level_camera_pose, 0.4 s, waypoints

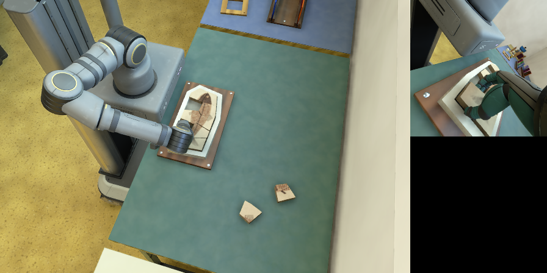R -75 980 542, 0 100 0, 9 0 100, 44, tips 13 12 104, 20 68 105, 5 70 105. Base. Camera 1025, 0 87 49, 100 0 0
R481745385500600500509500600044t500500500i500500500m500500500 B500500500

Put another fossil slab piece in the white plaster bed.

R481747385500600500509500600030t501519496i499490499m500490498
